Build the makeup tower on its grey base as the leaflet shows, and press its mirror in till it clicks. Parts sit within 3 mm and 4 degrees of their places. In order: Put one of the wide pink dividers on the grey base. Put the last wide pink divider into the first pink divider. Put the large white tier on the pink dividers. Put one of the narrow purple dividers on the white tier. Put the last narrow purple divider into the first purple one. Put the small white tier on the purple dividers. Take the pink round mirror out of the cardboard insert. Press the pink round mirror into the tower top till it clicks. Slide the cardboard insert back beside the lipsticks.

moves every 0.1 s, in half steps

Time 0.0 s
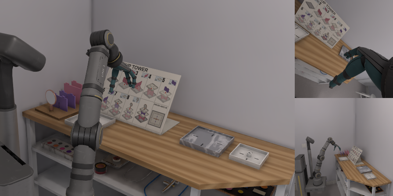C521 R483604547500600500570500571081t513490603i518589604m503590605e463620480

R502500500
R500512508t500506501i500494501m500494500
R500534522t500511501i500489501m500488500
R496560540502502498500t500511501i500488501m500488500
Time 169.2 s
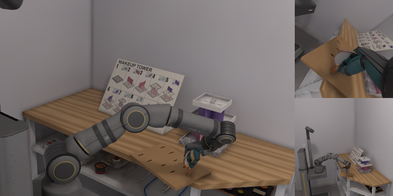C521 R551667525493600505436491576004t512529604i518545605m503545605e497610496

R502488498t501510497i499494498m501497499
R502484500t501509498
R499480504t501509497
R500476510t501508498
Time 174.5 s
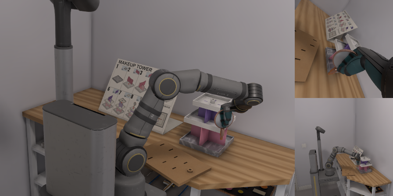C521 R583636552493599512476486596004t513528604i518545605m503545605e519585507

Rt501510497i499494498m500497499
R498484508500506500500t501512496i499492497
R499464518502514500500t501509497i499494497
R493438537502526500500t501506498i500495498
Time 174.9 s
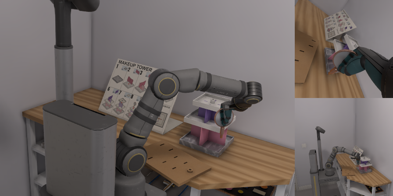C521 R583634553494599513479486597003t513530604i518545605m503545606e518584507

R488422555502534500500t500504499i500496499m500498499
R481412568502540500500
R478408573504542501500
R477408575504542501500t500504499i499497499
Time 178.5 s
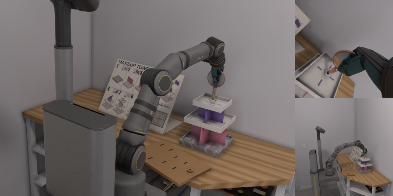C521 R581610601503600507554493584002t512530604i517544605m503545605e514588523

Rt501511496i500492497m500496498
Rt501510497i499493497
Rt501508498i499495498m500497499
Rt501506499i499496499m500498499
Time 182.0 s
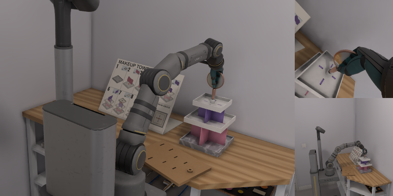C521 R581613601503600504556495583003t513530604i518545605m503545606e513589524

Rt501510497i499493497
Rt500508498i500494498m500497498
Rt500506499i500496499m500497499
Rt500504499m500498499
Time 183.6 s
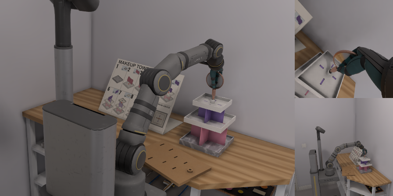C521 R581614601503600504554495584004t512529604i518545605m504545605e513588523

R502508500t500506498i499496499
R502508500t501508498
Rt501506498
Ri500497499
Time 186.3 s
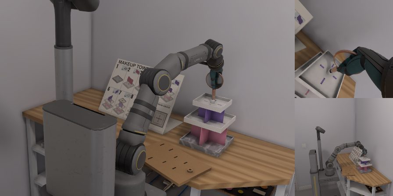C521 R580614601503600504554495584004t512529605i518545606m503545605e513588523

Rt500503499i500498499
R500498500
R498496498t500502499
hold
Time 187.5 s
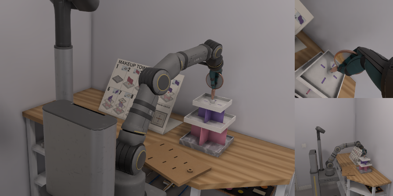C521 R580614600503600504554495584003t512529604i517544606m503545606e512588522

R502508500t500504499i500498499
hold
Rt500504499m500499500
Rt500503499
Rt501505499
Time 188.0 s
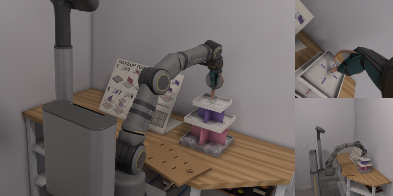C521 R580614600503600504554495584004t512528604i517544605m504545606e512588522

R502506500m500498499
Rt501506498i500497499
Rt501505499
Rt501504499i500498499
Rt501505499i500497499
Rt501506498
Rt501507498
Rt501506498
R502500500t501507498i499496499
R502496500
R504492501t501509498m500497499
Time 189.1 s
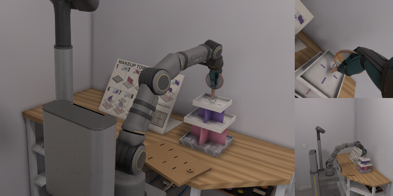C521 R580614600503600504554495584003t512529604i517545606m504545606e512588522

R506492501t501507498
R506492501t501506499m500498499
Rt500504499i500497499
hold
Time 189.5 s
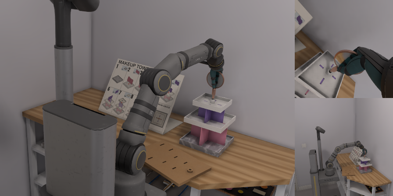C521 R581613601503600504554495584004t512529605i517545606m503545606e513588523

Rt500503499i500498499
Rm500499499
hold
Rt500503499
hold
Rt500504499
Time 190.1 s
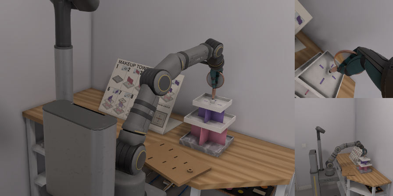C521 R581613601503600504554495584004t512528605i517545605m503545605e513588523

Rt501507498i500497499m500498499
Rt501509497i500496498
hold
Rm500497499
Rt501511497i499493498m500496499
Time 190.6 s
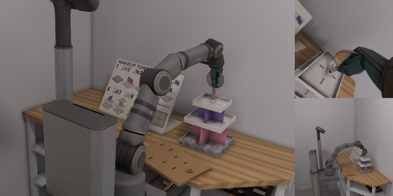C521 R581613601503600504554495584003t512529604i518545605m503545605e513588523

R502502500t502515495i499490497m501494498
R500504500i499490496
R500508498t501512496i500492497m500496498
R500506498t501509497i500494497m500497498
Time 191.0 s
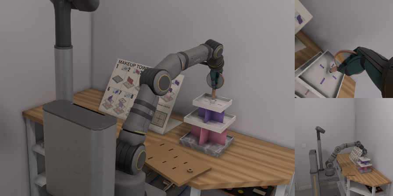C521 R581614600503600504554495584002t512529604i518544605m504545606e513588523

R502508498t500507498i500496499m500498499
R502508500t500505499i500497499
R500508500t500504499i500497499m500498499
R500504500i500498499
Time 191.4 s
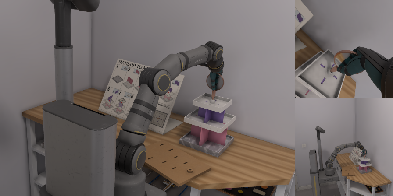C521 R581616600503600504554495584004t512528605i518544606m504545606e513588523

Rt500504499m500499499
Rt500503499
hold
hold
hold
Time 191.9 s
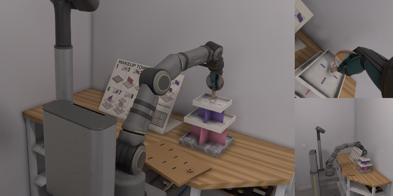C521 R581616600503600504554495584004t512528605i518545605m504545605e513588523

R502508500497502504500t501507498i499497499m500498499
R504518501497502506500t501508498i499496499
R504524499497502506500t501509497m500497499
R502522498497502504500t501508498i500495498
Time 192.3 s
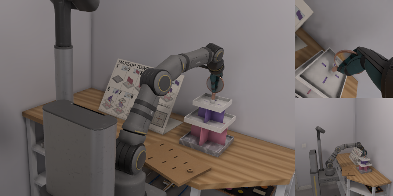C521 R581618601501600502555498584003t512529604i517545606m504545605e513589523

R500522498t501506498i500496498
R500528500t501504499m500498499
R502532500i500497499
R502538500t501506498i500495498m500497498
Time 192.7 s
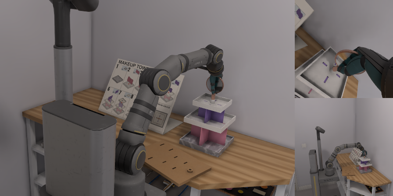C521 R581620600501600502555498583003t512529604i518545605m504545605e513588523

Rt501511497i499493497m500496498
Rt501512496i499492497m500496498
Rt502516495i499490496m500494498
Rt502517494i499489495
R504534503t502516495i499489496
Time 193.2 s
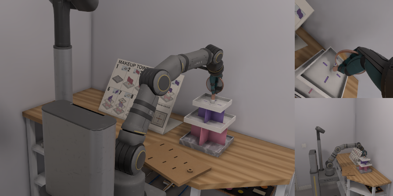C521 R581620600500600502555498583002t512530604i518544605m503544606e513588523

Rt502513496i499491497m501495498
Rt502510497i500493497m501496498
Rt501507498i500495498m501497499
Rt501506499i500496499m500498499
R504532503t501504499i499497499
R504520503t501503499i499497499m500499499
R504506503i499498499
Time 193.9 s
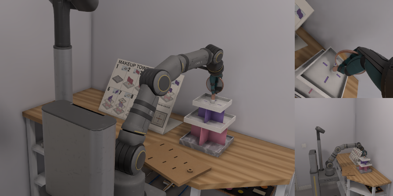C521 R581620600500600502555499583003t512529604i518545606m503545606e513589524

R504496501t501502499i500498499
R504490501
R502490500t501506499i500496499m500497499
Rt501510498i500494498
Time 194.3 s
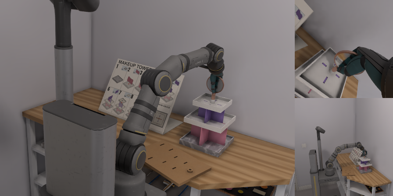C521 R581619601500600501555499583004t513528604i518544606m503545606e514589524

Rt501515495i499491496m500495497
Rt501512496i499492497m500496498
Rt501509497i499494498
Rt501507498i500496498m501498499
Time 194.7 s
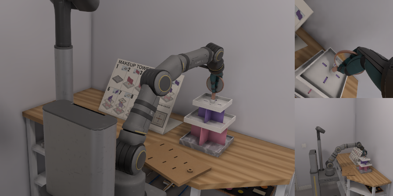C521 R581618601500600501555499583003t512529604i518544606m503545605e514589524

Rt500505499i500496499
Rt500504499i500497499
Rt500504499m500498499
Rt500504499i499498499
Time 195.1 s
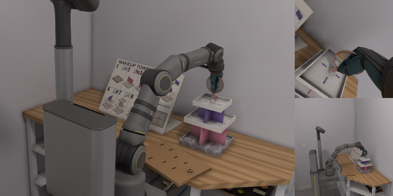C521 R581618601500600501555499583004t512528605i518544606m504545606e514589524

Rt500503499m500499499
hold
R502496498i500498499m500499500
R502494498t500503499
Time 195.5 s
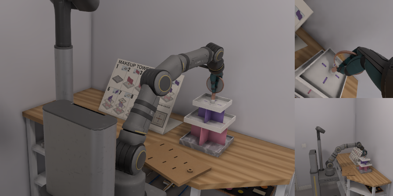C521 R581618601500600501555499583004t512528605i517545605m504545606e514589524

hold
R500496500
hold
Rt500504499
Rt500505499
Rm500498499
hold
Rt500504499
Rt500503499
Rm500499499
hold
R500500498
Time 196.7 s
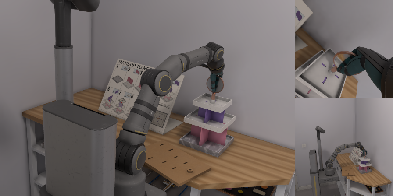C521 R581618601500600501555499583004t512528605i518545605m503545606e514589524

R500508498t500505499m500498499
R500516498t500507498i500496499m500497499
R502524500t501508498
R502528500t501507498i500495498
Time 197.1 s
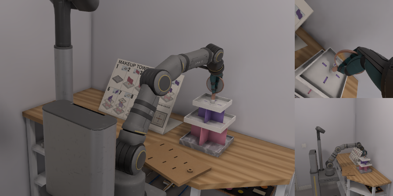C521 R581619600501600502555498583003t512529604i518545606m503545605e513589524

R502532500t501505499i500496499
R502538500t501504499i500497499m500498499
R502546500t501503499
R502552500i499498499
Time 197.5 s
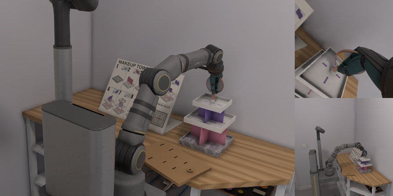C521 R581620600501600503555497583003t512528604i518544606m503545605e513588523

R502554500t501503499
R506502503500500500500t501504499
R506502503
Ri500497499
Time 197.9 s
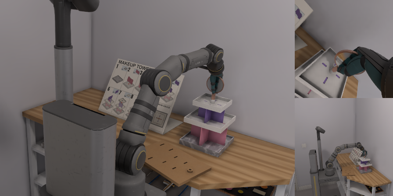C521 R581619601501600502555498583004t512528604i517544605m503544605e513589524

hold
hold
Rt501505499
R502500500t501510497i500495498m501498499
R502496500t501511497m501497499
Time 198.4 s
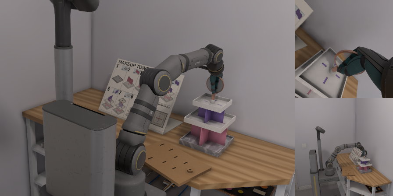C521 R581619600501600502555498583003t512528604i518544605m503544605e513588523

R502496500500498500500t501510497
hold
Rt501508498i499496499m500498499
R500498500502500500500t501507498i499497499
Rt501506499
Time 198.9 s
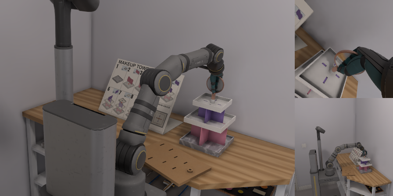C521 R581619601501600502555498584003t512528604i518544606m504545606e513589523

Rt501505499i500498499m500499499
Rt501504499
Ri500499500
hold
Rt500504499
Rt500503499m500499500
hold
R502496500
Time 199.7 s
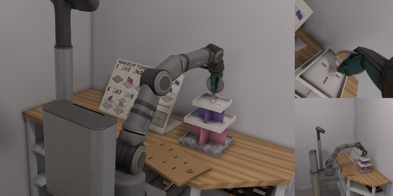C521 R581619601501600503555497584005t512528605i518545606m504545606e513588523

hold
R502496500
hold
hold
R500498498
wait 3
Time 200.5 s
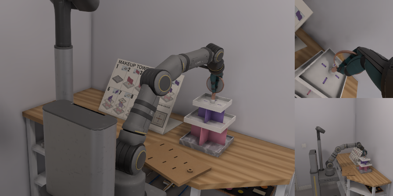C521 R581618601501600503555497584005t512528605i518545606m504545606e513589523

R502506500
R500514500
R500522500
R500526500
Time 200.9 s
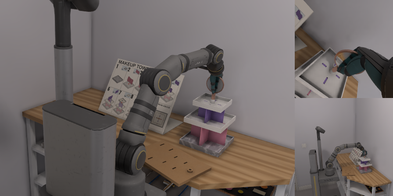C521 R581619601501600504555496584004t512528604i518545606m504545606e513588523

R502532500
R502538500
R504546501
R504552501
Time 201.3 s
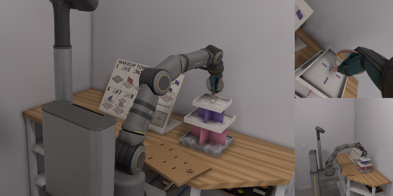C521 R581620601501600504555496583004t512528604i518544606m504545606e513588523

R504552501
hold
R505502505500500500500t501504499i500498499
hold
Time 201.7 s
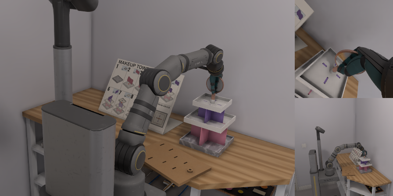C521 R581619601500600503555498584004t512528604i518544606m504545606e513588523

hold
hold
R502506500
Rt501507499i499497499m500498499
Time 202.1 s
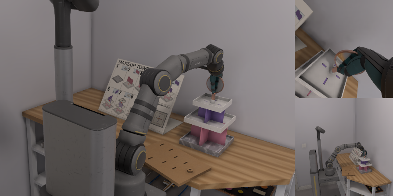C521 R581619601501600504555496583004t512527604i518544605m504545606e513588523

R502500498500500500500t501509498
R503496496498500500500
Rt501507498i500498499
Rt501505498
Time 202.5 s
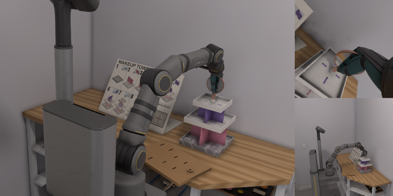C521 R581619601501600503555497583004t512528605i518544605m504545606e513589523

Rt500504499i500498499m500499499
hold
Rt500504499
Rt500506498
hold
Rm500498499
Rt500508498i500496499m500497499
Rt500511497i499494498
Rt500512496m500496498
Rt500509497i499496498m500497498
R500496500t500507498i500497499m500498499
R500494500t500506498i500498499
hold
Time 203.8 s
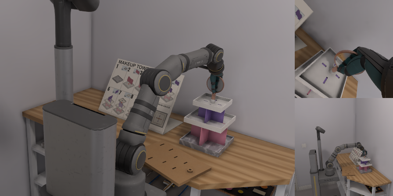C521 R581619601501600503555497583003t512528604i518544605m503545605e513588523

Rt500505499m500498499
R502498498
Rt500507498i500497499
hold
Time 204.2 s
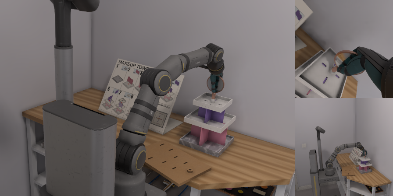C521 R581618601501600503555497583004t512528605i518544605m503545605e513588523

Rt500506498
Rt500504499i500498500
Rm500499499
hold
Rt500504499m500499500
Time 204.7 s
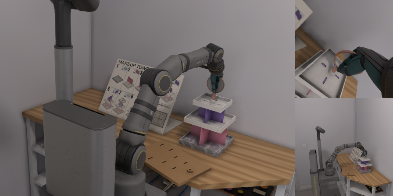C521 R581618601501600503555497583004t512528605i518545606m503545605e513588523

Rt500503499i500498499
hold
R500500500
R498502498i500499499
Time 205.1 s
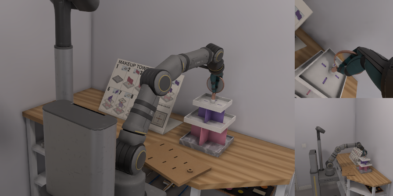C521 R581618601501600503555497583004t512528604i518545606m503545606e513588523

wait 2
Rt500505499i499497499m500498499
Rt501509498i499494498m500496498
Rt501510497i499493498
Rt501509497
R502500500t500506498i500496498m501497498
Rt500505499i500497499m501498499
Rt500504499
Rt500503500i500498500m500499500
Rt500501500i500499500m500499500
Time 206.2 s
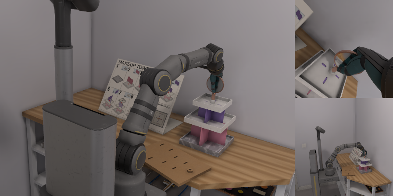C521 R581619601501600503555497583004t512528605i518545606m504545606e513588523

Rt500500499i500500499m499500500
R500502500t500499499i500501499m500501499
Rt500498499i500502499m500502499
Rt500497500i500503500m500503500
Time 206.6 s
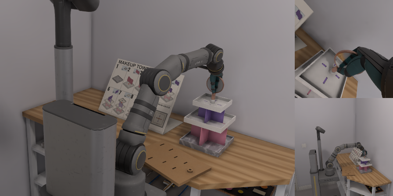C521 R581619601501600503555497583007t512526604i518546605m503546605e513588523

Rt500494500i500509500m500509500
Rt501489500i500514500m500514500
Rt501491500i500513500m500513500
Rt501496500
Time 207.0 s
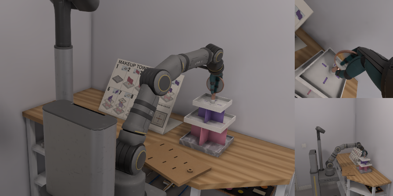C521 R581619601501600503555497583030t512517604i518560605m503560605e513588523

hold
hold
R502496498
R502484498
R502468498
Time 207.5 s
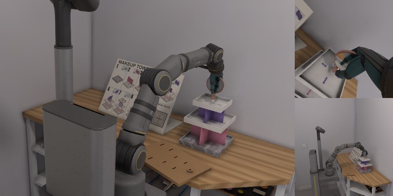C521 R581618600501600503555497583032t513517604i518562605m503562605e513588523

R500448500
R500432500
R500420500
R502416500
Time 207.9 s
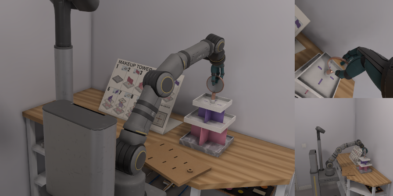C521 R581607600501600503555497583032t513517604i518562605m503562605e517591525

R500430498
R499460496e572570530
Re542542516
hold
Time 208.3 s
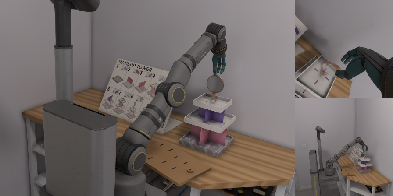C521 R581598600501600503555497583032t513517604i518562605m503562605e528602531

hold
hold
R494486491e476468487
R486472477e460450476
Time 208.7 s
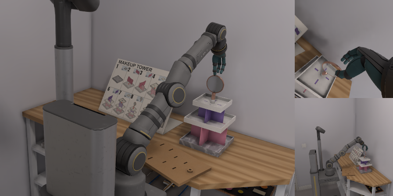C521 R580597599501600503555497583032t513517604i518562605m503562605e528601530

R475462463e444432465
R470464454e441436458
R464468444e429432444
R461476438e429436434
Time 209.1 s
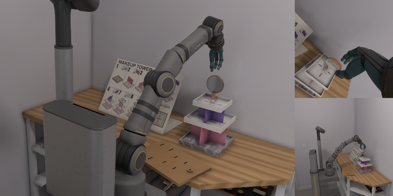C521 R575591591501600503555497583032t513517604i518562605m503562605e517590523

R464484442
R472490454
R484494475
R494498489
